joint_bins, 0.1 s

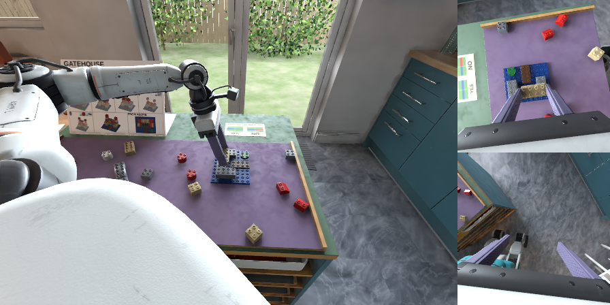R joints 134 55 -95 105 -57 112 -125, 360 -269 347, 0 0 -100, 0 -100 0, 128. L joints 99 86 -102 105 -83 73 -27, 429 424 87, 19 -19 -96, -70 -71 0, 62. Torso joints 306. Base. Head 48 41. Camera 126 63 503, 51 56 -66, 74 -67 0

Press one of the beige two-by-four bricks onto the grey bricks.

128 128 128 128 128 128 128 255 126 129 127 129 127 126 128 104 128 128 128 128 128 128
